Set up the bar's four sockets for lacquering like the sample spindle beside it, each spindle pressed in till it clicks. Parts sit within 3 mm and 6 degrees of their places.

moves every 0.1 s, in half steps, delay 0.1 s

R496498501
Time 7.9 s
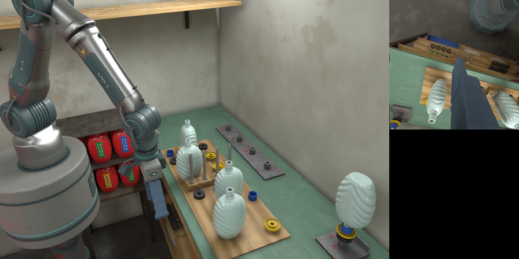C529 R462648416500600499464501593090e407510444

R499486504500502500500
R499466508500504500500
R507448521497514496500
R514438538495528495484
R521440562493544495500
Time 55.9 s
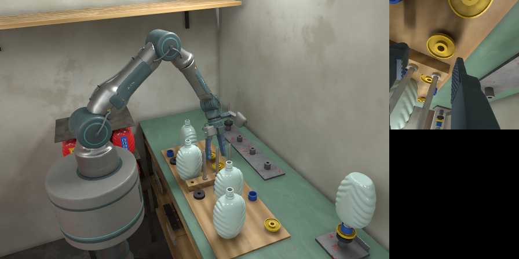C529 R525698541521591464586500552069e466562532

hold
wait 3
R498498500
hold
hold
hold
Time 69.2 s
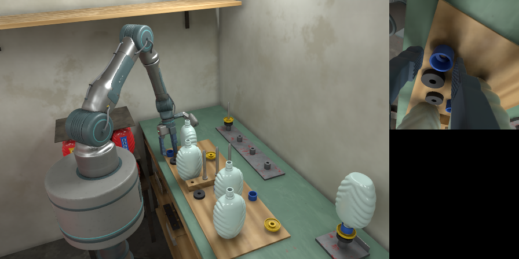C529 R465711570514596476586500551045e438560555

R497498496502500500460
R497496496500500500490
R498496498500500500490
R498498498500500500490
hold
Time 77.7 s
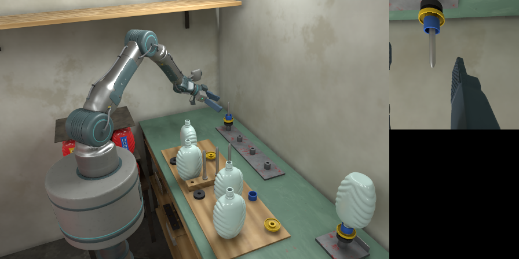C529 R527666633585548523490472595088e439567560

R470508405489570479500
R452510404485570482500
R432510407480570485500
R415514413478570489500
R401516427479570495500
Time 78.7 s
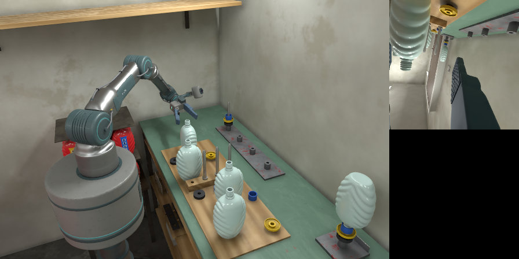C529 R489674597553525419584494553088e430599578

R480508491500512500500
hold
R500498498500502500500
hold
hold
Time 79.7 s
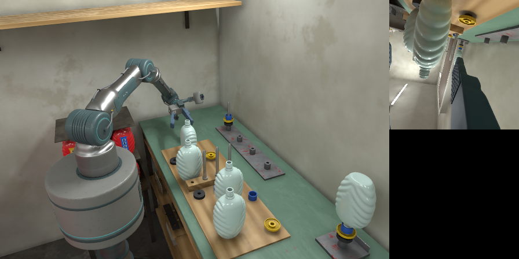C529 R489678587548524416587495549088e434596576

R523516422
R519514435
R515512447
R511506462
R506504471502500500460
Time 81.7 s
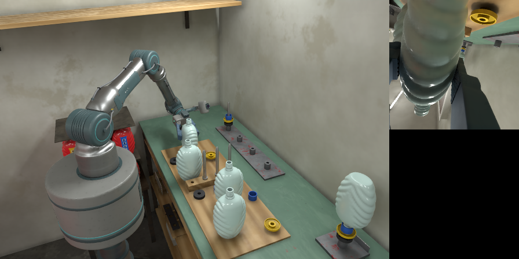C529 R496679568550525417586495550075e439584569

R563442499485458520500
R577448503479448523500
R582456509475444524500
R579460515469444525500
R574464520465444521500
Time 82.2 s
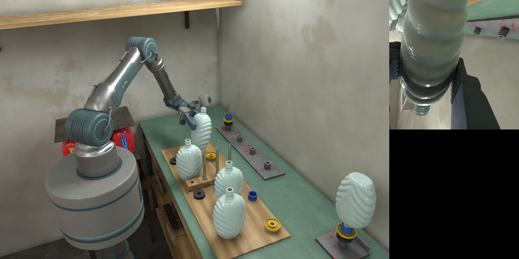C529 R514667569576525439557520580075e440569561

R568466523462444519500
R560468526458446516500
R557468528455450512500
R553472531453450511500
R549474531450452507500
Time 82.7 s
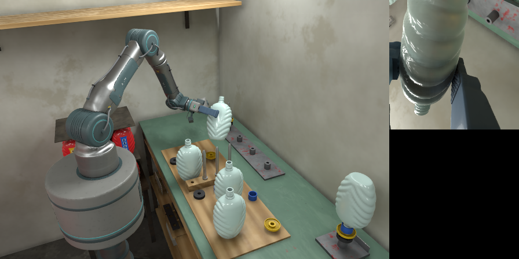C529 R532659577595521476507560580075e444562553

R543474532450452503500
R539474533449454499500
R537474533449454495500
R535476533447456493500
R531476534448456489500
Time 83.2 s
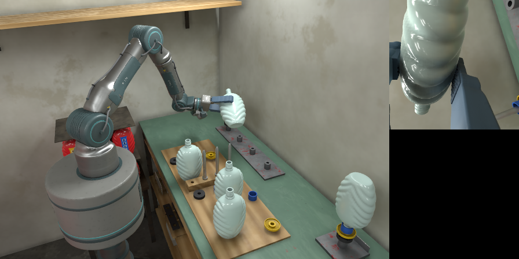C529 R541655585598517505482587546075e450558546

R527474537447458483500
R525474535449458479500
R525472537450460475500
R523472535451460471500
R519472538453462468500
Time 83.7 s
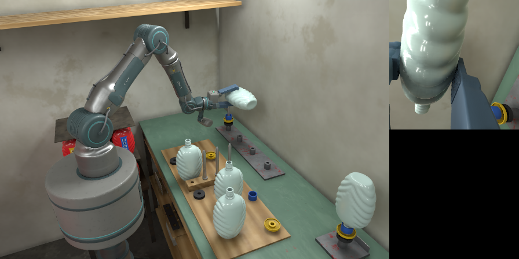C529 R548650595593511535490599495075e456558539

R516470538454464464500
R514468538458464460500
R512468539460464457500
R510468541463466455500
R506468542467466450500
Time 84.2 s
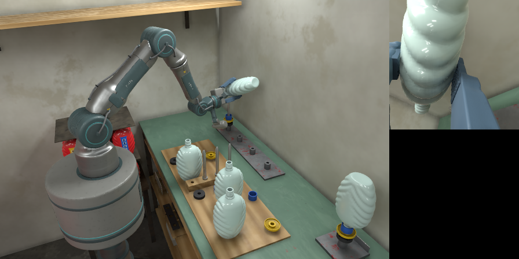C529 R551644605579502561530586459075e463560534

R500468542470466448500
R498468541474468445500
R496470541478470443500
R494472543482470442500
R492474544486470441500
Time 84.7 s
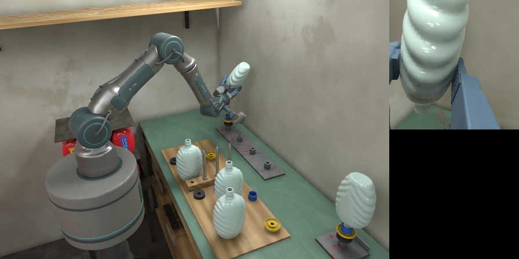C529 R551638616555489583576548456075e471568531

R490478544492472445500
R491488540497476450500
R499500535501482464500
R506506525503490477500
R504504514503496490500
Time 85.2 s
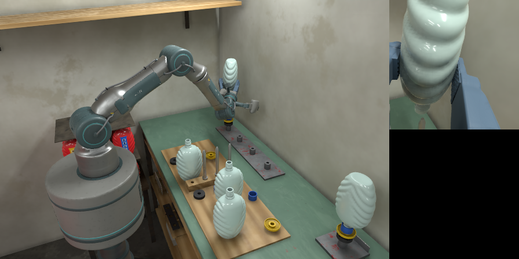C529 R550638627528476593596506473075e478581533

hold
hold
R500492498
R500496498
R493504497498500502500
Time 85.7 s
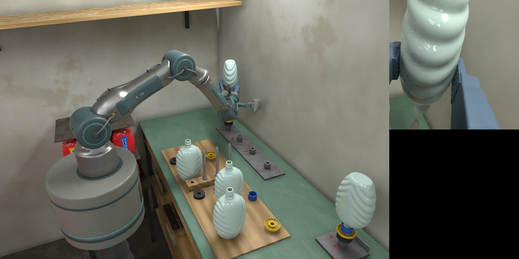C529 R550638628527476593596505473075e479582533

R487512496496500503500
R490518497496500503500
R494524499
R498528498
R499528496
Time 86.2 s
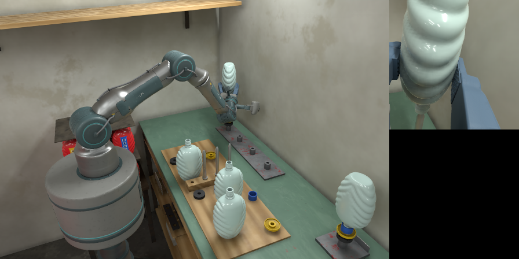C529 R548644628527479594596505473075e479585534

R499538496
R497550496500500500500
R498556498
R497550496
R499538496
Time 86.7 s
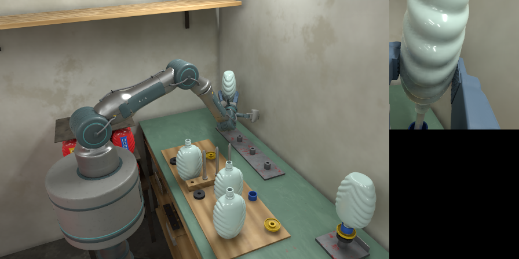C529 R548658628527478594596504473075e482595536

R499526496
R498512498
hold
hold
hold
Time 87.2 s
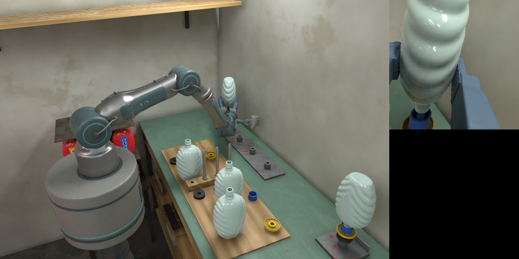C529 R548663628527479594596504473075e483599536

R499494496
hold
hold
R499492496
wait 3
R497496496
hold
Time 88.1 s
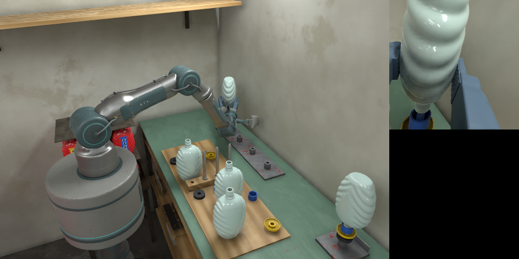C529 R548662628527478594596505473075e483599536

R498500498
R500504498
R499506496
R497506496
R497506496
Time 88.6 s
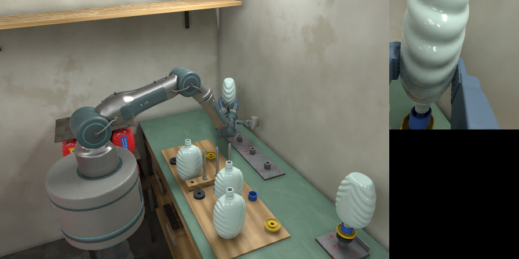C529 R548665628527478594596505473075e483601536

R498506498
R500506498
R499504496
R499504496
R497506496
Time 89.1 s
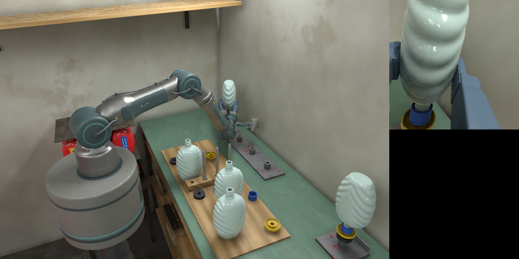C529 R549667628527478594596505473075e483603537

R497506496
R497506496
R500504498
hold
hold
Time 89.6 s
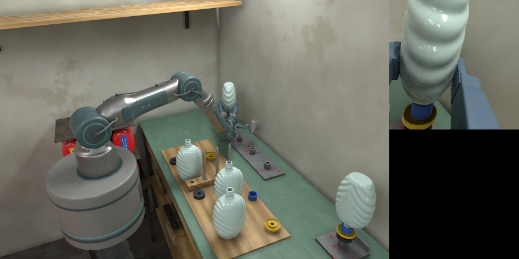C529 R548670628527479594596505473075e484606537

R497494496
hold
R497494496500500500510
R499494496500500500507
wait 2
R498500498
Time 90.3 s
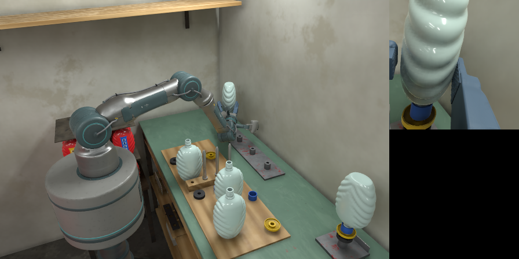C529 R549669628527478594596504473082e484605537

hold
R499498496
R501496494
R502494484
R500490472
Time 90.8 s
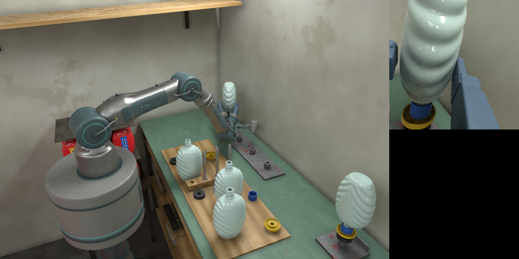C529 R549669626527479594596505473082e484605536

R496484454
R495478436
R493474424
R493472422
R491468421499500504500
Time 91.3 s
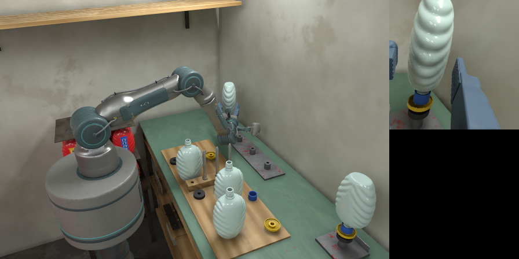C529 R548664609528479594596505473082e487596528

R486462417495504511500
R487450423491510521500
R497444438487518534500
R512442454484526547497
R525444466486534555500
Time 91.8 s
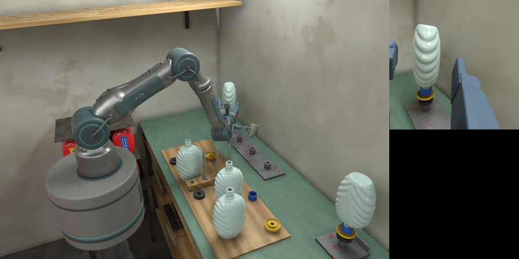C529 R547653594542495590588524460081e480571518

R534444471488540556500
R541448474494542557500
R539452476502542556500
R535458479508544555500
R530462482510544555497
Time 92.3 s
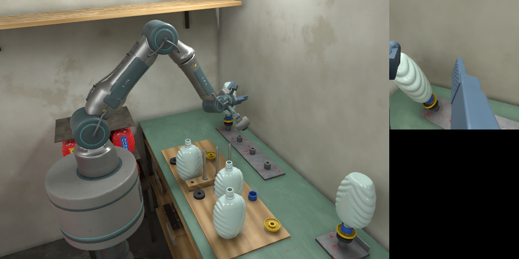C529 R558641587567526570546559434079e462548516

R522466487514544555500
R515472492518542554500
R506478499520542554500
R499484504522540553500
R490488512524540553500
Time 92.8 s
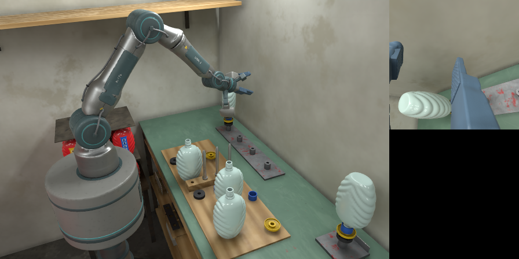C529 R562634586571551549486578439076e452540516

R482490519524538553500
R476492528524536553500
R467494535524534555500
R458496546524532557500
R449494556524532557500
